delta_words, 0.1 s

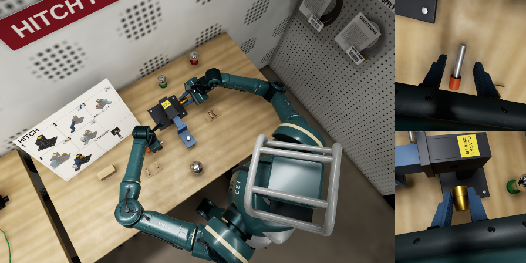R -49 1066 503, -60 79 -13, -53 -28 80, 26. L -177 1139 318, 12 99 9, 56 0 -83, 46. Base. Camera 1179, 1 95 31, 100 -1 0

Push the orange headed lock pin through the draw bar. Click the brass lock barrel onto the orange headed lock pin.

R up 1 close 11 L left 20 up 13 near 14 tipaway 5 tipright 7 B500500500
